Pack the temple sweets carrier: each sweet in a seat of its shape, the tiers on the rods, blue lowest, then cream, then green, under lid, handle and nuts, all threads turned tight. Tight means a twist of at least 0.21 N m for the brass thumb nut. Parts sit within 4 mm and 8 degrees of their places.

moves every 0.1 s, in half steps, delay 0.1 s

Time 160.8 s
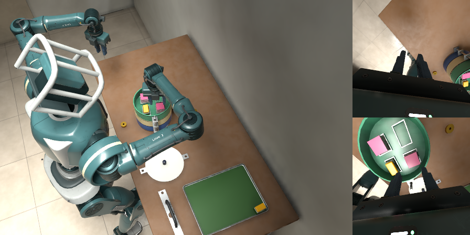C558 R477813466503600503600497496048e510752398 L405805540500600500588500453028e331754525

R582524417501522498500
R581522418501524498500
R582524417502524496500
R581522418502522496500
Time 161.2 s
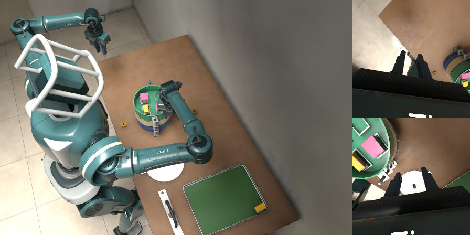C558 R494818449505600504598496480048e516754377 L405805540500600500588500453028e331755525

R581522418502522496500
R579522417504524497500e490508402
R579522417504524497500e484502410
R581522418504522497500
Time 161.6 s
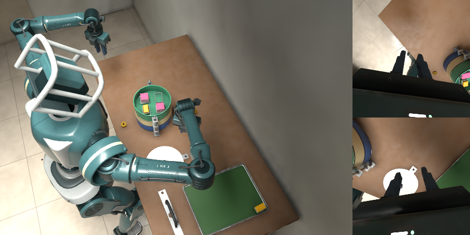C558 R511822432508600505593495463048e516757355 L405805540500600500588500453028e331754525

R581522418502522496500
R582520417504522497500
R582522417504524497500
R581522418504524497500
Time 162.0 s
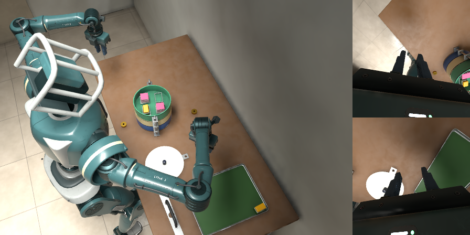C558 R528827415510599506586494449048e511758338 L405805540500600500588500453028e331754525

R581522418504522497500
R581522418504522497500
R581520418504524497500
R581520418505524498500
